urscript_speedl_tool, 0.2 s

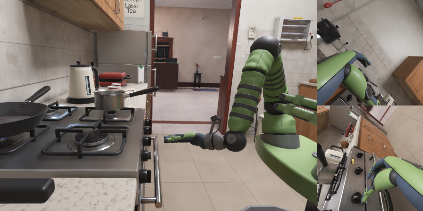R 47 314 727, -100 8 -4, 0 38 93, 52, tips 15 7 146, 23 74 144, 6 75 144. L 262 87 347, -54 -13 83, 76 34 55, 118, tips 15 27 141, 23 -110 144, 6 -110 144. Camera 1147, 1 23 97, 100 -3 0

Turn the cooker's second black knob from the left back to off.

speedl(in_tool([-0.070, -0.137, -0.020, 0.02, -0.04, 0.70]), a=5) # right
rq_move(141) # right
set_thumb([0.000, 0.000, 0.000]) # right
set_index([0.000, 0.000, 0.000]) # right
set_middle([0.000, 0.000, 0.000]) # right
speedl(in_tool([0.000, 0.000, 0.000, 0.00, 0.00, 0.00]), a=5) # left
rq_move(0) # left
set_thumb([0.000, 0.000, 0.000]) # left
set_index([0.000, 0.000, 0.000]) # left
set_middle([0.000, 0.000, 0.000]) # left
